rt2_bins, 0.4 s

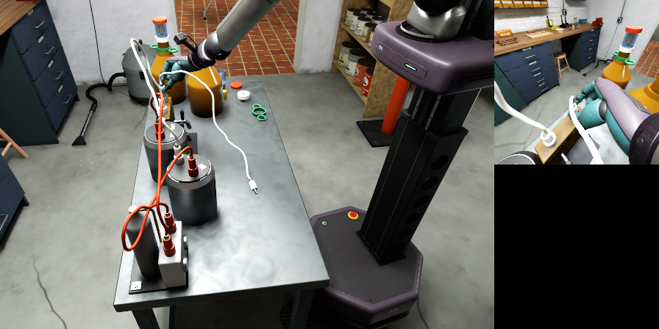R 693 -330 212, 60 10 -79, 25 -96 8, 3, tips 18 34 123, 17 60 125, 6 45 63, -10 43 56, -22 42 51. Base. Camera 754 671 726, -24 -72 -65, -95 32 0

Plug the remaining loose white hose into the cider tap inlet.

0 128 130 125 125 127 128 255 128 128 128 128 128 128 128 128 128 128 128 128 128 128 128 128 128 128
